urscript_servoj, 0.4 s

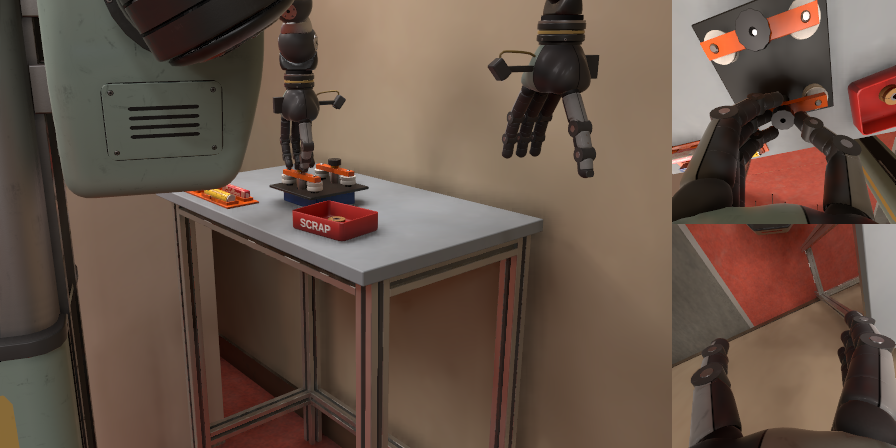R joints 118 -6 -117 72 -70 36 78, 563 61 183, 0 0 -100, 0 100 0, 126, tips 0 -75 145, 23 74 147, 0 74 147, -23 74 147. L joints -16 137 -38 112 -23 25 -151, 342 588 92, 0 0 -100, 2 -100 0, 22, tips 0 20 145, 23 -10 145, 0 -20 147, -23 -12 145. Torso joints 728. Base. Camera 24 -720 353, 27 92 -28, 96 -29 -1
servoj([2.0632, -0.1065, -2.0466, 1.2590, -1.2147, 0.6233, 1.3602]) # right
rq_move(0) # right
set_thumb([0.000, -0.075, 0.145]) # right
set_index([0.023, 0.074, 0.147]) # right
set_middle([0.000, 0.074, 0.147]) # right
set_ring([-0.023, 0.074, 0.147]) # right
servoj([-0.2756, 2.3896, -0.6551, 1.9489, -0.3962, 0.4370, -2.6316]) # left
rq_move(210) # left
set_thumb([0.000, 0.020, 0.145]) # left
set_index([0.023, -0.010, 0.145]) # left
set_middle([0.000, -0.020, 0.147]) # left
set_ring([-0.023, -0.012, 0.145]) # left
set_torso([0.728])
set_base([0.000, 0.000, 0.0000])

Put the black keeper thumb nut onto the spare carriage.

servoj([-0.2360, 2.3481, -0.6352, 1.9427, -0.4726, 0.4286, -2.3411]) # left
rq_move(206) # left
set_thumb([0.000, 0.021, 0.145]) # left
set_index([0.023, -0.012, 0.145]) # left
set_middle([0.000, -0.021, 0.147]) # left
set_ring([-0.023, -0.014, 0.145]) # left
set_base([0.000, 0.000, 0.0004])
